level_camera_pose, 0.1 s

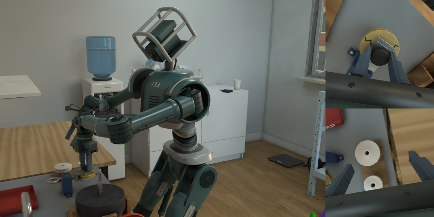R -440 515 1521, -48 84 -24, -46 0 89, 104. L -329 576 1350, 0 100 -3, 77 -2 -64, 32. Base. Camera 679, 0 23 97, 100 -1 0
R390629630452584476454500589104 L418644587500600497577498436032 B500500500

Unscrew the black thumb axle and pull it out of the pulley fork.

L418644588499600498598500480020
